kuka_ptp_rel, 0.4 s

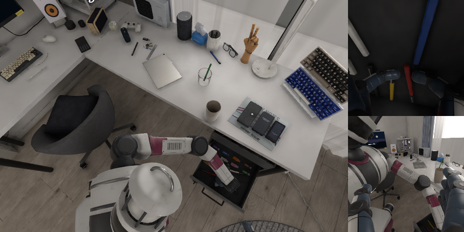R joints 166 68 59 121 11 -58 -1, 496 -110 647, -28 96 -7, 96 29 1, 126, tips 0 -75 145, 23 74 147, 0 74 147, -23 74 147. L joints 99 4 67 54 74 71 -72, 642 96 6, -7 28 -96, -70 -70 -15, 18, tips 0 19 129, 23 -102 129, 0 -17 131, -23 -102 129. Torso joints 17. Camera 410 40 1250, 2 41 -91, 98 -20 -7

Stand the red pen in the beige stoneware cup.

R: PTP_REL {A1 -0.08, A2 -0.05, A3 -0.02, A4 -0.06, A5 0.01, A6 -0.02, A7 -0.05}
L: PTP_REL {A1 -0.07, A2 -0.06, A3 0.01, A4 -0.18, A5 0.03, A6 -0.03, A7 -0.11}
L: GRIP(8.1)
L: SET_thumb({thumb_x 0.0, thumb_y -5.3, thumb_z -0.2})
L: SET_middle({middle_x 0.0, middle_y 5.5, middle_z 0.1})
